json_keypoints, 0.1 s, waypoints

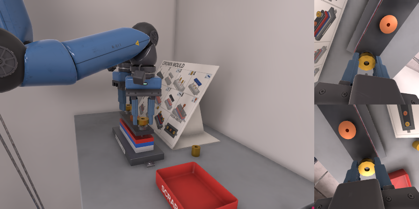R 447 -39 973, 0 0 -100, 97 -26 0, 33. L 446 117 973, -1 0 -100, -95 -31 1, 33. Base. Camera 269 -539 1159, 39 88 -26, 92 -40 3
{"right": {"points": [447.3, -38.8, 1092.8, 421.6, -31.9, 972.8, 472.7, -45.7, 972.8]}, "left": {"points": [446.6, 117.3, 1092.7, 420.6, 109.2, 972.9, 470.9, 125.7, 972.6]}, "base": [0.0, 0.0, 0.000]}

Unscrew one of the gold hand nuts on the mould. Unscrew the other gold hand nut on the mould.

{"right": {"points": [448.3, -41.8, 1092.1, 427.7, -52.1, 972.1, 468.8, -31.7, 972.0]}, "left": {"points": [448.8, 113.1, 1092.9, 436.7, 93.8, 972.8, 459.3, 133.8, 972.9]}, "base": [0.5, -0.5, 0.000]}
